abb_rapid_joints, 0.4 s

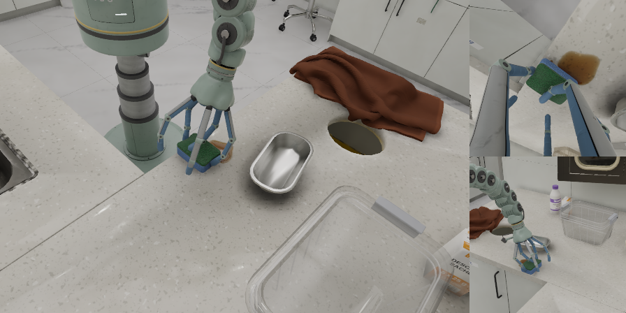R joints -14 28 -17 11 -24 17 37, 555 247 848, 25 -25 -93, 88 46 11, 107, tips 0 -49 192, -18 6 170, 30 41 192, -47 64 192, -75 -24 192. Torso joints 287. Camera 1079 260 1429, -66 11 -75, 6 99 9
MoveAbsJ [-14.3,28.5,-17.4,11.4,-23.6,17.4,37.4], vmax, fine, tool0;
g_MoveTo 106.7;
Set_thumb [0.0,-48.8,192.0];
Set_index [-18.1,5.9,170.3];
Set_middle [29.8,41.0,191.9];
Set_ring [-46.6,64.1,191.7];
Set_little [-75.3,-24.5,191.7];
Set_torso [286.6];

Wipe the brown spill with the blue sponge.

MoveAbsJ [-17.3,28.5,-19.9,11.2,-21.7,18.4,43.8], vmax, fine, tool0;
g_MoveTo 92.2;
Set_thumb [0.0,-45.9,191.8];
Set_index [-18.0,5.9,170.2];
Set_middle [27.5,37.1,191.6];
Set_ring [-46.2,64.0,191.7];
Set_little [-75.8,-24.9,191.7];
